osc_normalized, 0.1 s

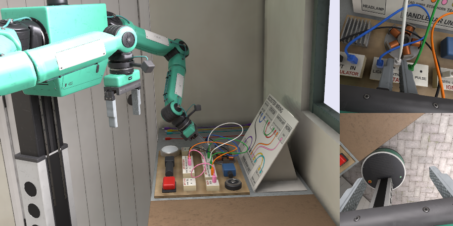R 456 -244 376, 0 0 -100, 1 -100 0, 110. L 449 368 69, 60 28 -75, 42 -91 0, 11. Base. Camera 1026 -1109 671, -43 86 -27, 90 43 -5

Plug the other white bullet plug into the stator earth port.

[0.000, 0.000, 0.000, 0.000, 0.000, 0.000, -1.00, 0.000, 0.000, -0.006, 0.000, 0.000, 0.000, 1.00, 0.000, 0.000, 0.000]
